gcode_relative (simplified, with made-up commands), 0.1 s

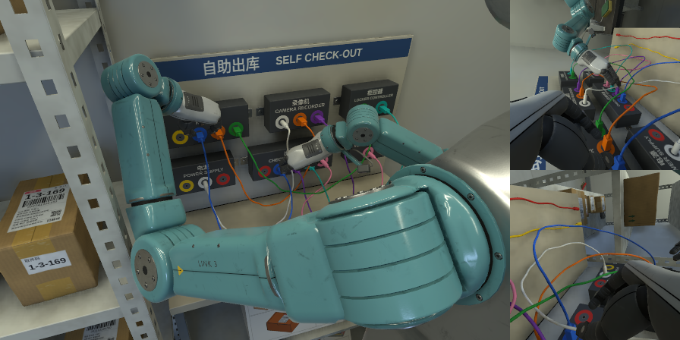R 555 59 174, 67 -3 -74, 4 100 -1, 12, tips 15 28 125, 15 66 125, 6 43 75. L 571 278 320, 66 -8 -75, 12 99 0, 12, tips 15 -27 124, 15 -66 126, 6 -43 74. Base. Camera -62 400 625, 78 -30 -54, -38 -93 -2

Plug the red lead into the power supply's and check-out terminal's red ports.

T2 G91 G1 X0.0 Y0.0 Z0.0 A0.0 B0.0 C0.0 S12.3
